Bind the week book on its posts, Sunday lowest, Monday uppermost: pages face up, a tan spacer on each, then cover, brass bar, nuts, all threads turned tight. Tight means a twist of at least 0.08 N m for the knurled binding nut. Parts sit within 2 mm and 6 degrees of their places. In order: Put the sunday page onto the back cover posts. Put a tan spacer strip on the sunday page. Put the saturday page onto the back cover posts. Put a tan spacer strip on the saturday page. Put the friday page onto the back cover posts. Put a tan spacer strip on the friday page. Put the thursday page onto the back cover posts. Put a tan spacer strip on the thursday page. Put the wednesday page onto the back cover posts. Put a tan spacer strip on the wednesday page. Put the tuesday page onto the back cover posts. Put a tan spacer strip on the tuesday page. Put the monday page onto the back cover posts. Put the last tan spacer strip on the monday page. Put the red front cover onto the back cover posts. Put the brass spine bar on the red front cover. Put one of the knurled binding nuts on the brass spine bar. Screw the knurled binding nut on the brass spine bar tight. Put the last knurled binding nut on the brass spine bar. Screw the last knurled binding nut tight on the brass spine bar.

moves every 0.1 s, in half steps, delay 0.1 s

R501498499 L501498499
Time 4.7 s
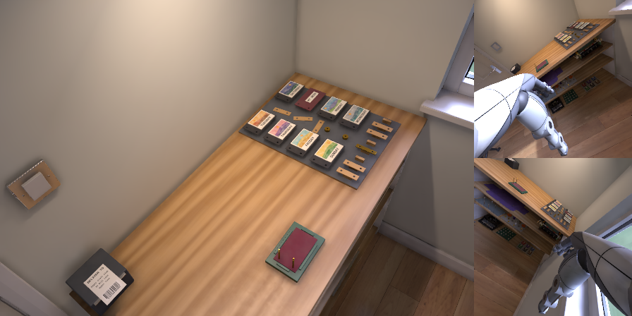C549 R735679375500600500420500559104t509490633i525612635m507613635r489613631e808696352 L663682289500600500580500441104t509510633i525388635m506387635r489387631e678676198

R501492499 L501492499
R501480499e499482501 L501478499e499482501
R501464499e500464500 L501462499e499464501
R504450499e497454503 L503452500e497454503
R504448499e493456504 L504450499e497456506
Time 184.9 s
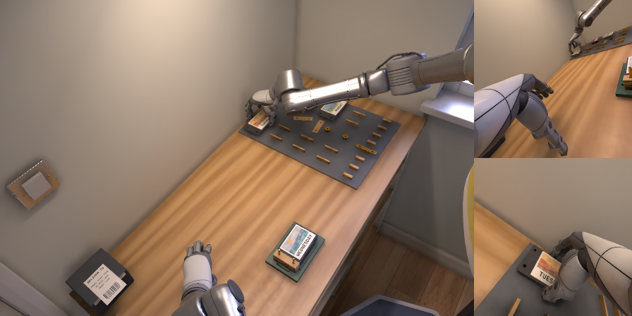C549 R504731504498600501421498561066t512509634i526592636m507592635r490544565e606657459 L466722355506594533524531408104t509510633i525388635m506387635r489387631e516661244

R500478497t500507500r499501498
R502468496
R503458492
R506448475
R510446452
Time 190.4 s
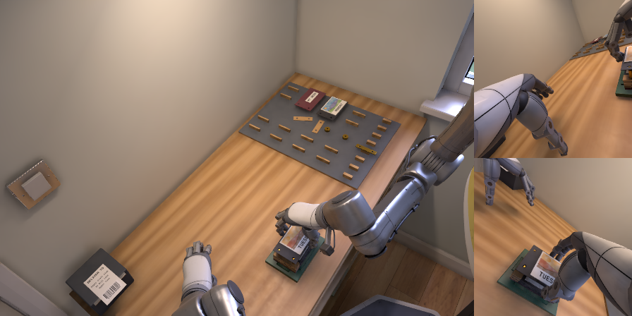C549 R524719375498600502420498560066t512509634i526592636m507592635r489545563e615688409 L466722354506594533524531408104t509510633i525388635m506387635r489387631e516661244

R504502499e496498507
R500502500
hold
hold
hold
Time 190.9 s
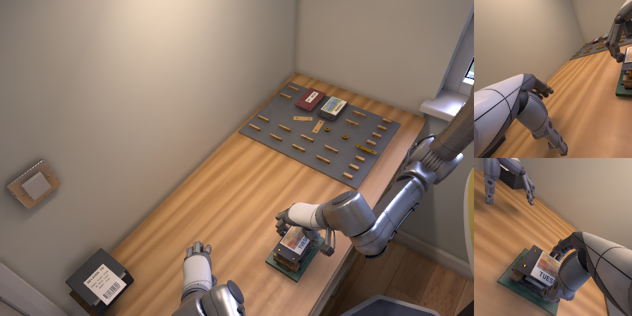C549 R523720375498600502420498560066t512509634i526592636m507592635r489546563e615688409 L466722354506594533524531408104t509510633i525388635m506387635r489387631e516661244

R503500497
R503502497
R501502501
R501500504
R504500502
hold
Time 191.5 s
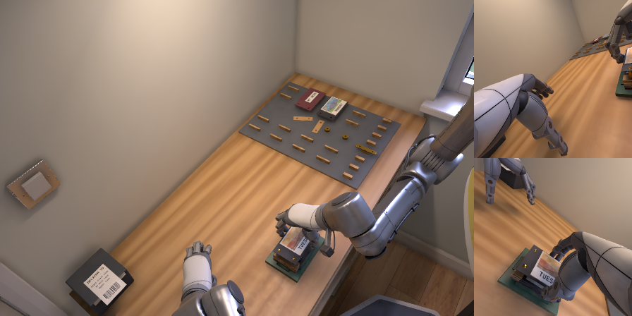C549 R523720375498600502420498560066t512509634i526592636m507592635r489546563e615688409 L466722354506594533524531408104t509510633i525388635m506387635r489387631e516661244

R504500499
R501502499
R500502500
R501502501
hold
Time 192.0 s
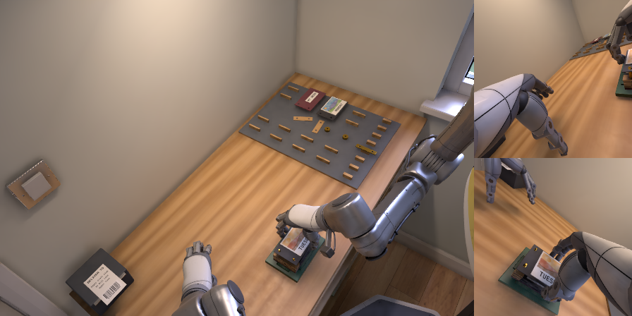C549 R524721374498600502420498560066t512509634i526592636m507592635r489546563e615688409 L466722354506594533524531408104t509510633i525388635m506387635r489387631e516661244

R503502500
R503504500
R501504501
R501508501
R501514501
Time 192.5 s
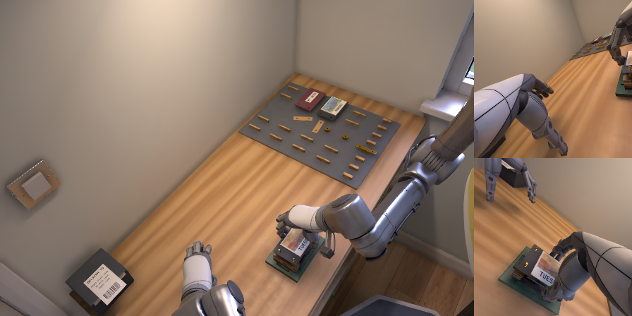C549 R524723374498600502420498560066t512509634i526592636m507592635r489546563e616688409 L466722354506594533524531408104t509510633i525388635m506387635r489387631e516661244

R503514500
R503510500
R503506500
hold
hold
